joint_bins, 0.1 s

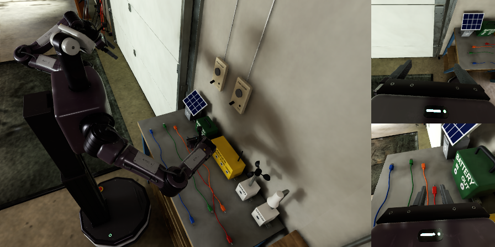R joints 58 44 -77 78 -45 26 -144, 548 -72 919, 8 81 -58, 100 -10 0, 36. L joints 88 142 -54 128 -74 30 -95, 272 503 1232, 63 -3 -77, -10 -99 -4, 110. Torso joints 795. Base. Camera 99 -764 1909, 34 60 -73, 90 -43 7

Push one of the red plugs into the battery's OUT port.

126 124 126 123 130 128 126 82 128 128 128 128 128 128 128 255 128 128 128 128
